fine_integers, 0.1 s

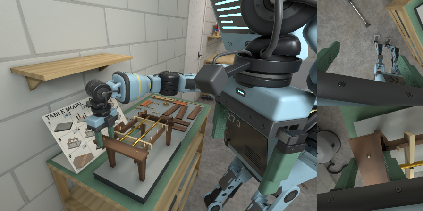R 652 -82 211, 0 0 -100, -65 -76 0, 49. L 400 318 440, 0 0 -100, 0 -100 0, 110. Base. Camera 573 490 621, -21 -88 -43, -97 22 1
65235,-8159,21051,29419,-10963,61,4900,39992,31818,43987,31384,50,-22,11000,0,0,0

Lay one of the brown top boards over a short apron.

65227,-8176,20951,29463,-10986,175,6200,40032,31807,43974,31384,49,-25,11000,4,1,0
